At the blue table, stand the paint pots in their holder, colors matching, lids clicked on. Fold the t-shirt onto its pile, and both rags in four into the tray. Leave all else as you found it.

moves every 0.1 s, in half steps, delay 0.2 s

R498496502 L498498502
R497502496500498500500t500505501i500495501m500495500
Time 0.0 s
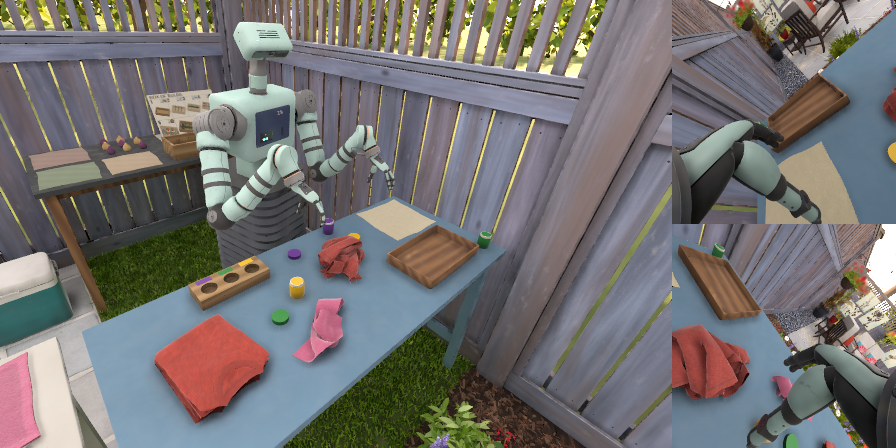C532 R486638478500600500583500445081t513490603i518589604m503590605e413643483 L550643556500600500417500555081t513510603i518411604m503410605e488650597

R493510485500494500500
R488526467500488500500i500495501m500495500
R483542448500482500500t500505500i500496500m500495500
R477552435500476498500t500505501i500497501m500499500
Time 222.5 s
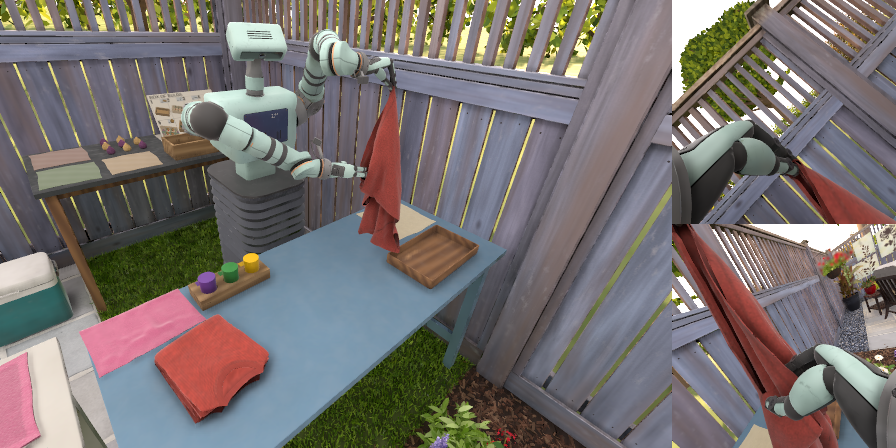C532 R524607505560525576578500438020t512523605i518556605m504556606e422560462 L542542506555576535436565459000t513465606i518457606m504460606e490522555

R503500506
hold
R501498504
hold
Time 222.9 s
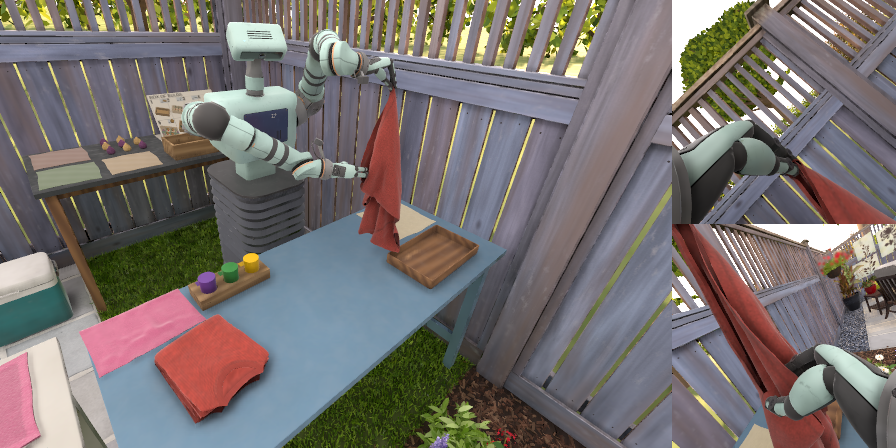C532 R525607506560525576578500438020t512523605i518556605m504556606e424560463 L542542506555576535436565459000t513465606i518457606m504460606e490522555

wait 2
Rt500503500i500499500m500497500
Rt500506500i500496500m500494500
hold
Rt500505500i500496500m500494500
Rt500505500i500495500m500494500
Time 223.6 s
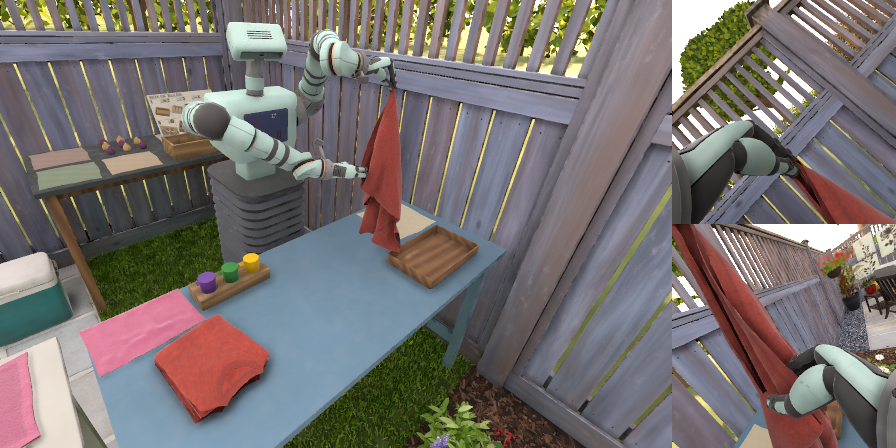C532 R525607506560525576578500438014t512526605i518554605m504552606e424560463 L542542506555576535436565459000t513465606i518457606m504460606e490522555

Rt500505500m500494500
Rt500505500i500495500m500494499
Rt500505500i500495500m500494499
Rt500506500i500495500m500494500
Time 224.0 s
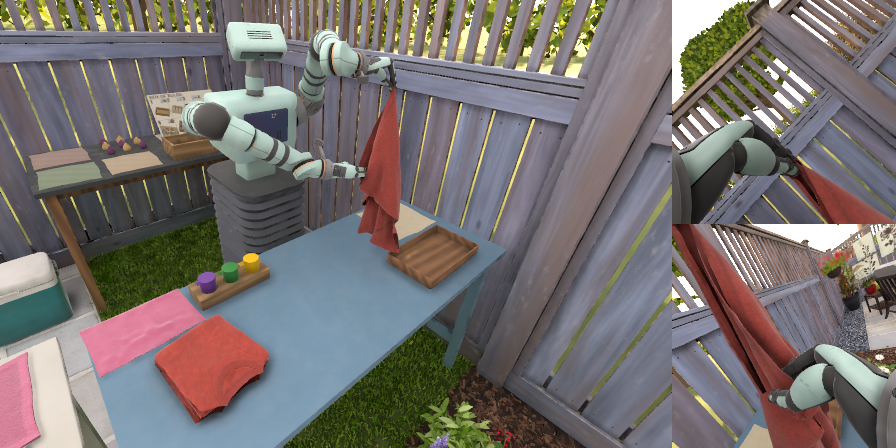C532 R525607506560525576578500438002t512532605i518549605m504545606e424560463 L542542506555576535436565459000t513465606i518457606m504460606e490522555

Rt500506500i500494500
Rt500507499i500494499m500495499
Rt500504498i500493498
Rt500512497i499495498m500495497
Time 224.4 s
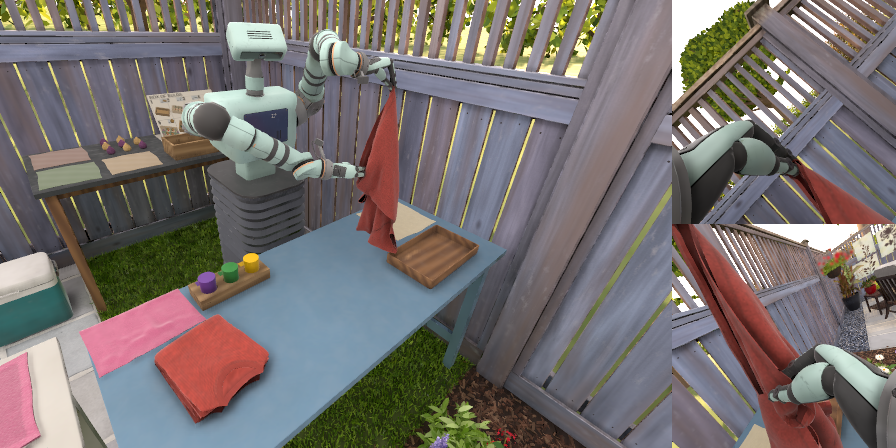C532 R525607506560525576578500438000t513533606i518545606m504542607e424560463 L542542506555576535436565459000t513465606i518457606m504460606e490522555

Rt502523492i498489495m501491495
Rt503533486i498483492m501489493
Rt504534484i498480491m501488493
Ri499480490
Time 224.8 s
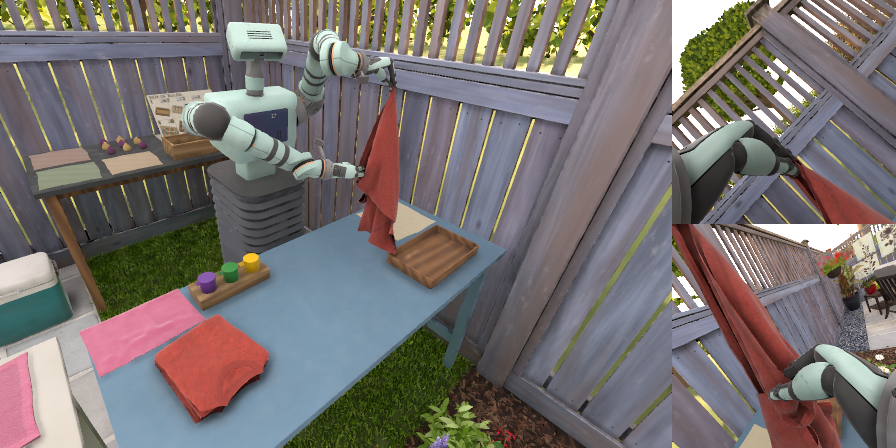C532 R525607506560525576578500438000t513535606i517545606m504542607e424560463 L542542506555576535436565459000t513465606i518457606m504460606e490522555

hold
hold
hold
R494494499
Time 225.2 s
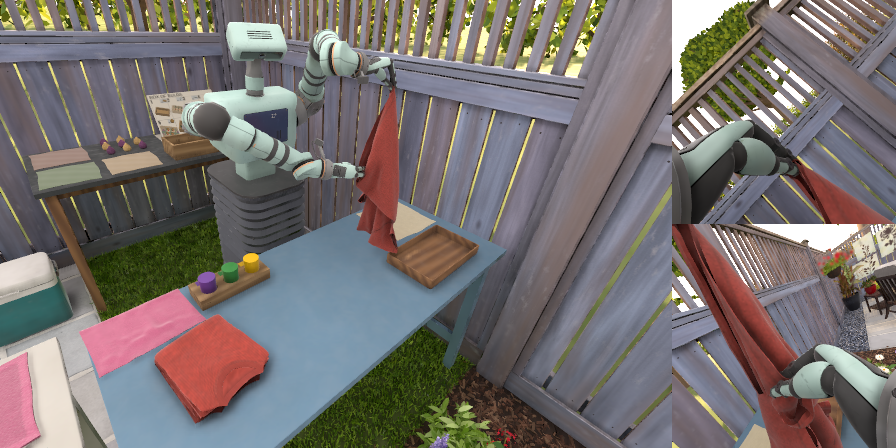C532 R525607506560525576578500438000t513538605i518545606m503538605e424560463 L542542506555576535436565459000t513465606i518457606m504460606e490522555

R489490494498502500500
R483486485496506503500
R476484478495508505500
R471482474493508507500
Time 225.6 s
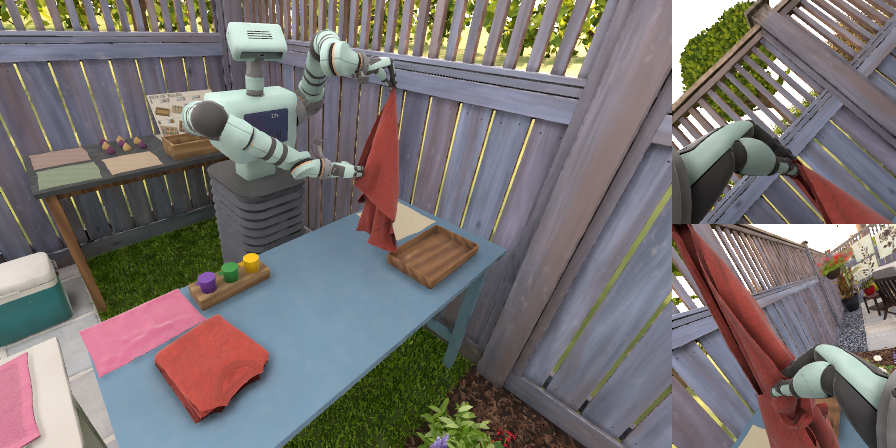C532 R524606505561526575577500437000t513538605i518546606m503538605e423559463 L543542506555576535436565459000t513465606i518457606m504460606e490522555

R471480474493508507500
R471480474493508505500
R471482472493510505500
R473482474493510507500
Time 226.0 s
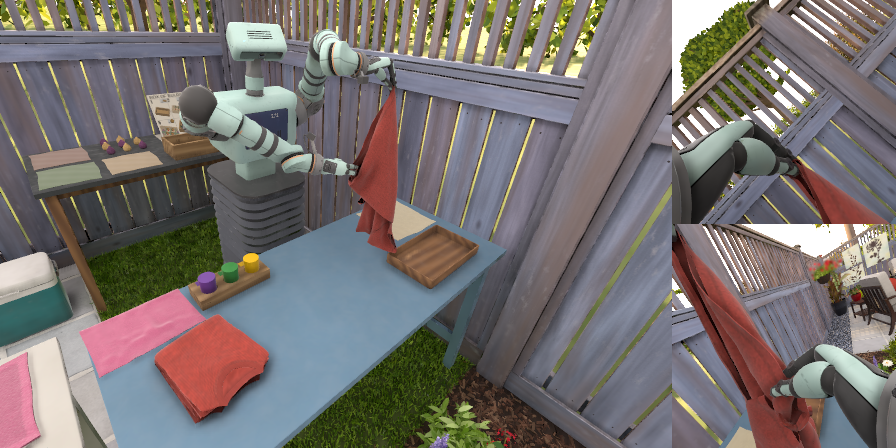C532 R518603499564533569573500432000t514538605i518546606m503538605e417551463 L542542506555576535436565459000t513465606i518457606m504460606e490522555

R474482476493508507500
R481486483495506505500
R488490492
R495494497498502502500
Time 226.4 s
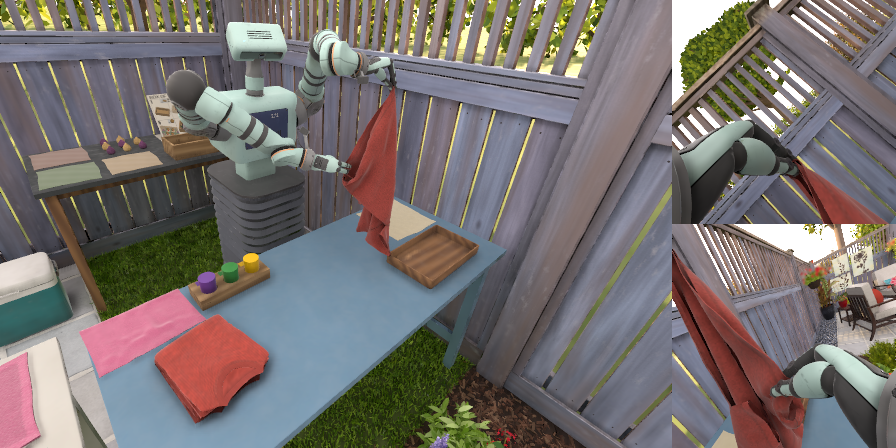C532 R512600492567539563568500427000t514538605i518546606m503537605e411543465 L542542506555576535436565459000t513465606i518457606m504460606e490522555

hold
hold
hold
hold
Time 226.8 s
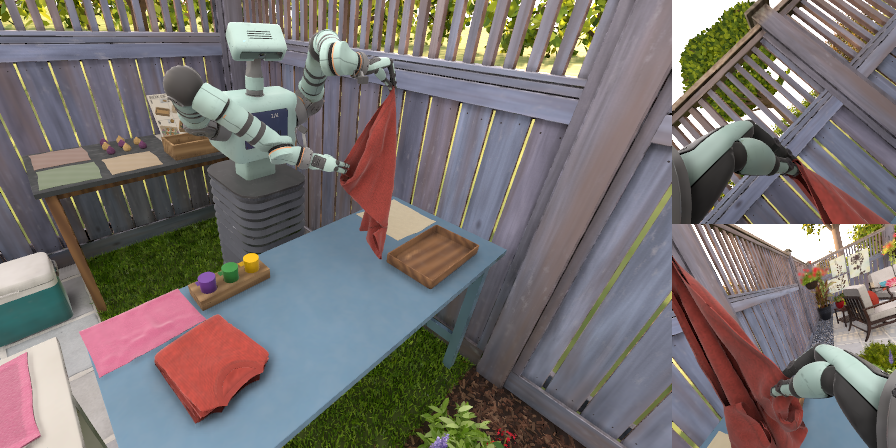C532 R511600491567540562568500426000t514538605i518546606m503537605e409541465 L542542506555576535436565459000t513465606i518457606m504460606e490522555

hold
hold
hold
hold
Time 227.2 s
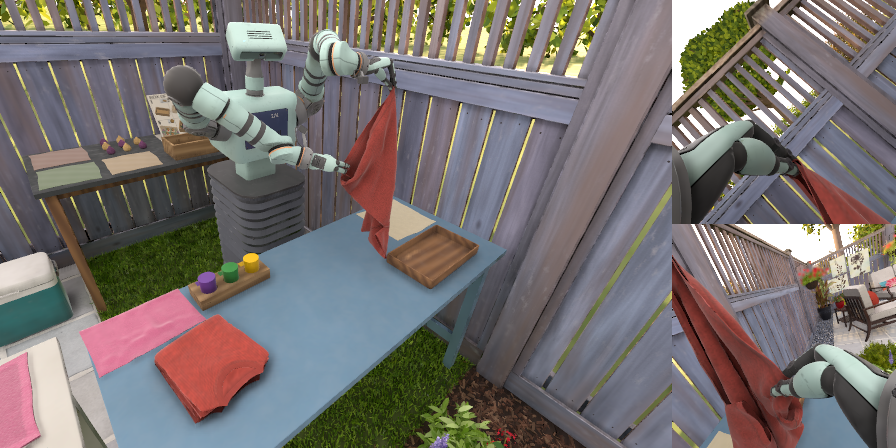C532 R511600491567540562568500426000t514538605i518546606m503537605e409540465 L542542506555576535436565459000t513465606i518457606m504460606e490522555

hold
hold
hold
hold
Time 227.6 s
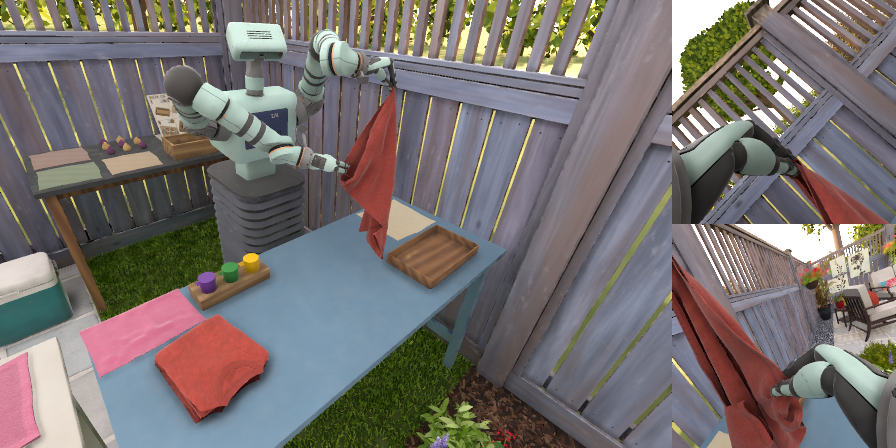C532 R511600491567540562568500426000t513538605i518546606m503537605e409540466 L542542506555576535436565459000t513465606i518457606m504460606e490522555

hold
hold
hold
hold
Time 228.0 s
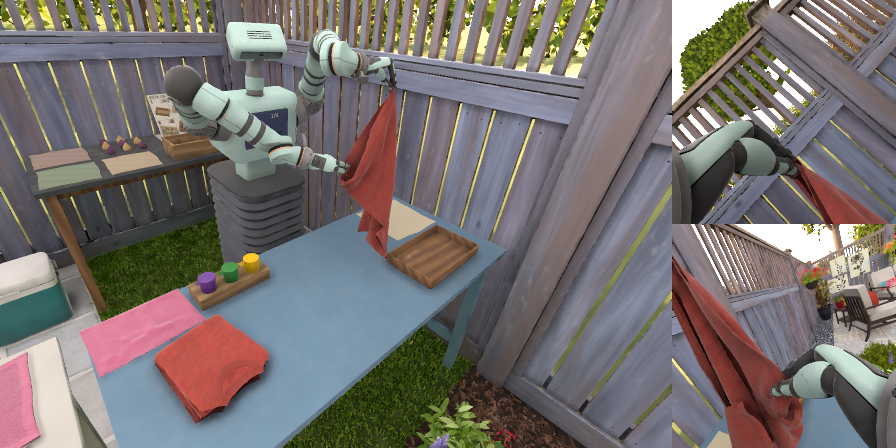C532 R511600491567540562568500426000t513538605i518546606m503537605e409540466 L542542506555576535436565459000t513465606i518457606m504460606e490522555

hold
hold
hold
hold
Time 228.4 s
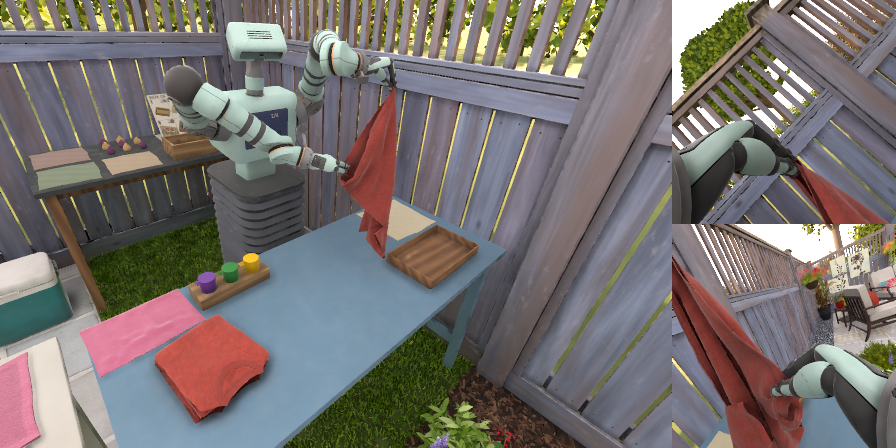C532 R511600491567540562568500426000t513538605i518546606m503537605e409540466 L542542506555576535436565459000t513465606i518457606m504460606e490522555

hold
hold
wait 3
R496494499496500501500 L499498504500504502500
R493490495492498499500 L499500504500510502500
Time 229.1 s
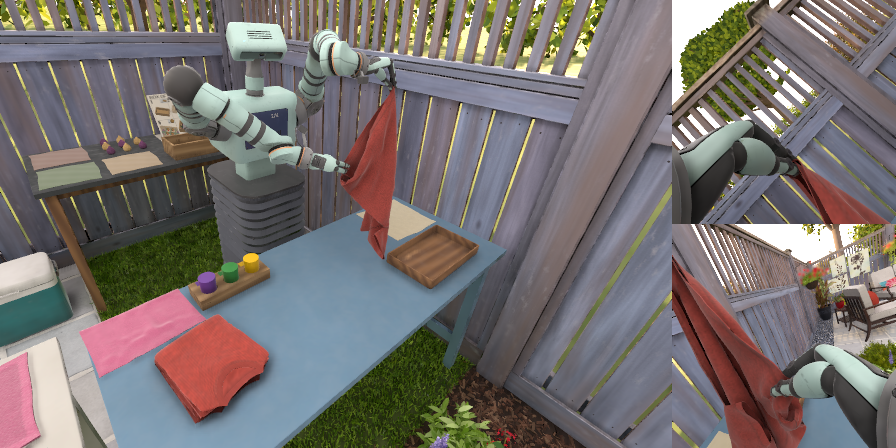C532 R511600491567540562568500426000t514538605i518546606m503537605e409540466 L542542506555576535436565459000t513465606i518457606m504460606e490522555

R488482490484498501500 L497500505498518502500
R483478483478498502500 L494500503499524504500
R481474481476498502500 L494500503499528504500
R478474479476498502500 L494502503499530504500
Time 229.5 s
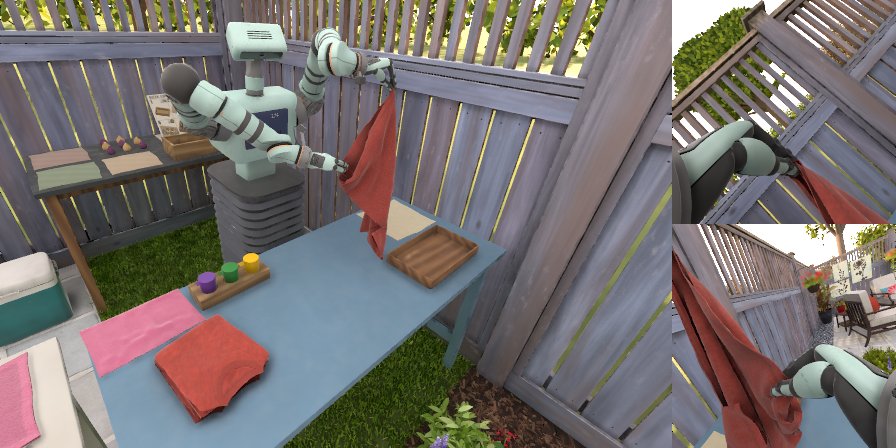C532 R510598489567544560568496427000t513538605i518546606m503537605e407538466 L542543506556577531432564464000t513465606i518457606m504460606e492520559

R480474477474498502500 L494504503499530506500
R480474477474498502500 L494504503499530506500
R480474477474498502500 L494504501499532504500
R480472477474500502500 L496502501499532504500
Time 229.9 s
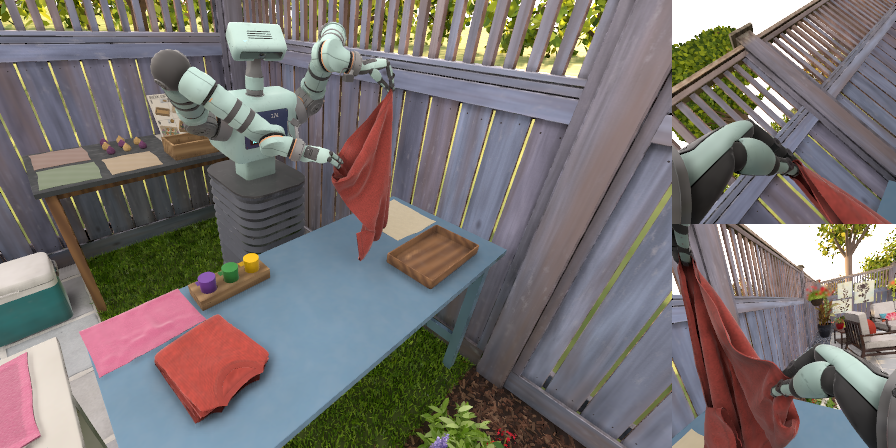C532 R505593483565556552570483430000t513539605i518546606m503537605e402532469 L541544505559579517423561480000t513465606i518456606m504460606e499515568

R480472479474500502500 L496502503499530506500
R480474479474498500500 L494504503499530506500
R480474479474498500500 L494504503499530504500
R480474479474498502500 L496504501499530504500
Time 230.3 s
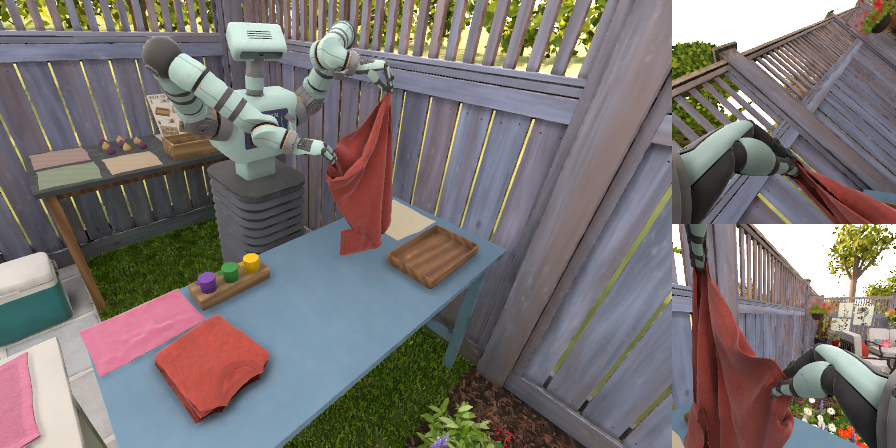C532 R501588477564566540571471435000t513539605i518545606m503537605e396526474 L540545504558581503419558499000t513465606i518456606m504460606e507514577

R482472479474498502500 L496504501499530506500
R483470481474498502500 L496504501499532506500
R483470483478498504500 L496504503499532504500
R485470484483496507500 L496504503501530504500
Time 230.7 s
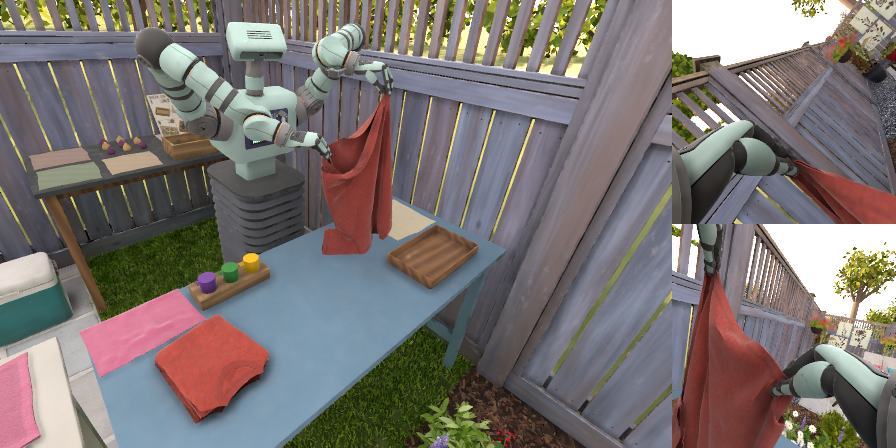C532 R497583472562573528572460443000t513540605i518545606m503537605e391522477 L539547503554583489419555517000t513465606i518456606m504460606e517517584

R487468484483496507500 L496504501503530504500
R487468484485496507500 L496504499503530504500
R487468484485494509500 L496506501503530504500
R489466486485494509500 L496506501503532504500
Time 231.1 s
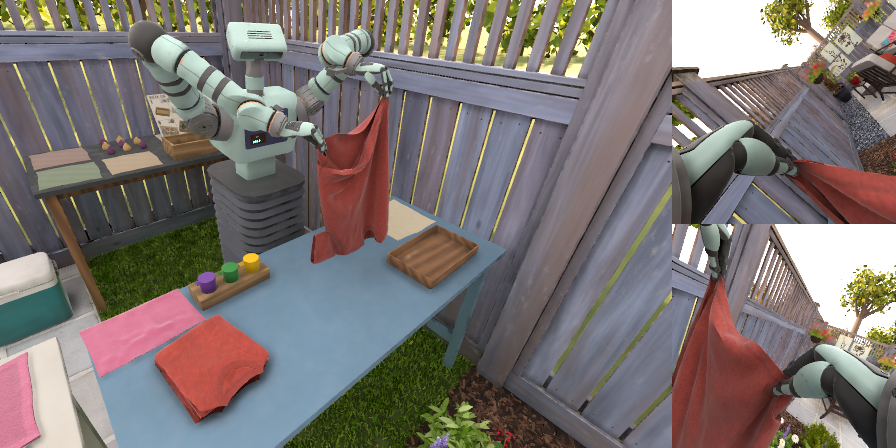C532 R493577467559579518575455452000t513540605i518545606m503537605e387519480 L538548503548585478423553537000t513465606i518456606m504460606e525521592

R489466486485496507500 L496504501503532504500
R490464488483496507500 L496504501503530504500
R490466488483494507500 L496504501503530504500t504467484
R488466488485494507500 L496506501505532503500
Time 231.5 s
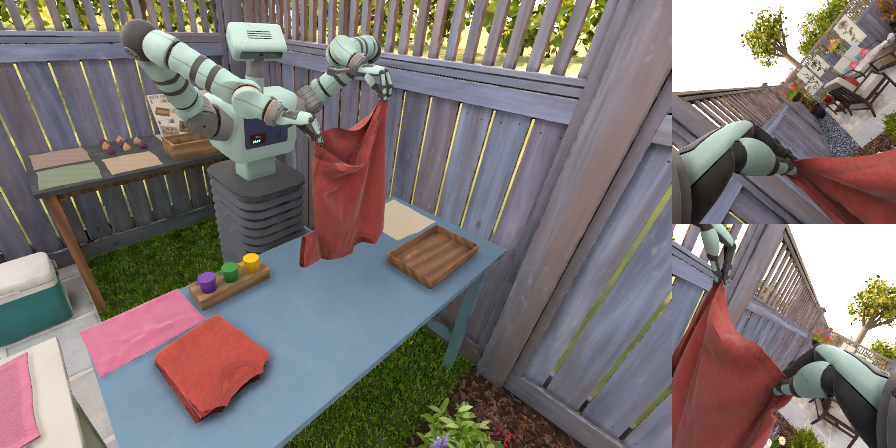C532 R491571463553584511580455460000t513540604i518545606m503537605e382518481 L537550502539587469433550555000t513465606i518457606m504460606e532527598

R487466486485494507500 L498506498505532503500
R490464488485494507500e486516486 L498504498503530504500
R489466486485496507500e485520482 L496504499503530504500
R487466486485496507500e489520482 L496506499503532506500
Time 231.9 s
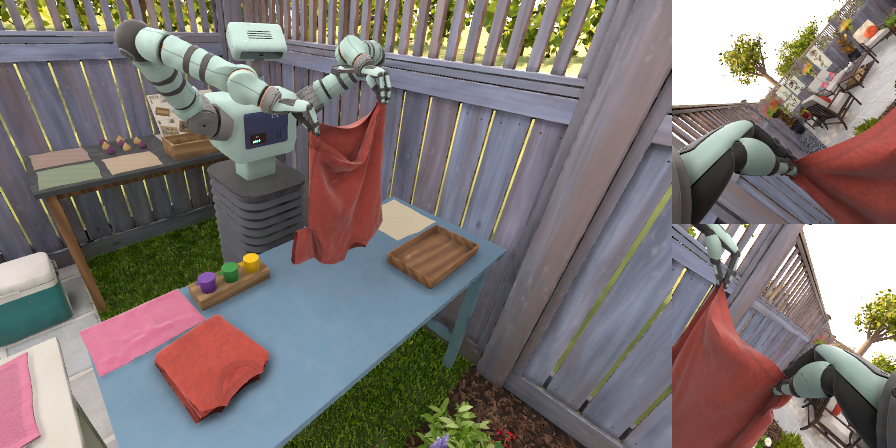C532 R489564459549587503584455469000t513540604i518545606m503537605e378519481 L536552501530589464447546571000t512465606i518457606m504460606e537532603

R488468488485494507500e491518483 L496506499503530504500
R490470489487496506500e495518485 L496504501503528504500
R492476491490498504500e498514488 L498502500500520502500
R495484495492498503500e500510490 L498500500500512502500
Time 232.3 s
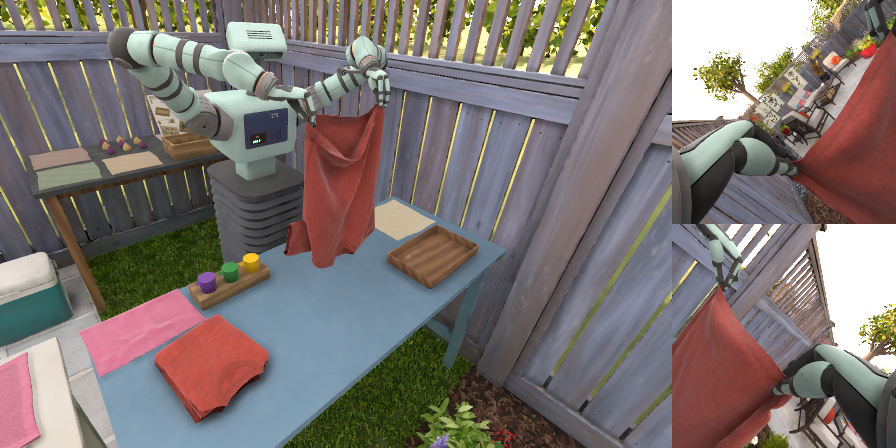C532 R486558456544590495587456477000t513540604i518545606m503537605e375523478 L535554500518590461463543582000t512465606i518457606m504459606e541537607

Re503504493 L498498502500506502500
R496496503
hold
hold
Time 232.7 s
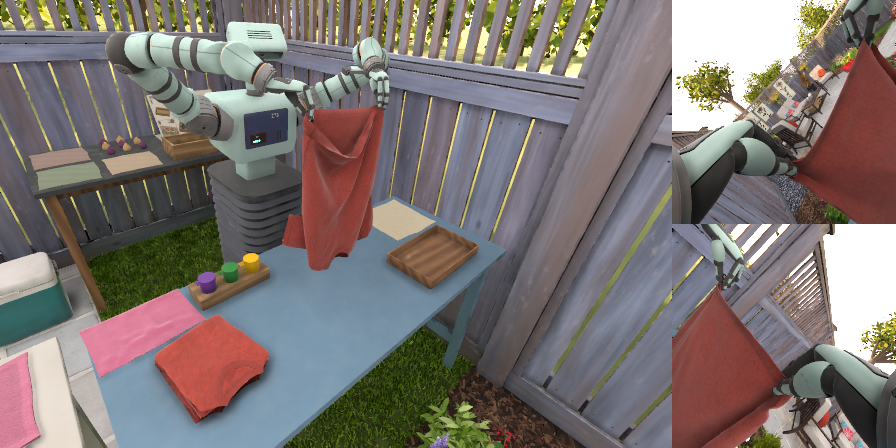C532 R485554454541591491588458481000t513540604i518545606m503537605e374525476 L535554500513591460472542586000t512465606i518457606m504459606e542539608

hold
hold
L496496501
hold
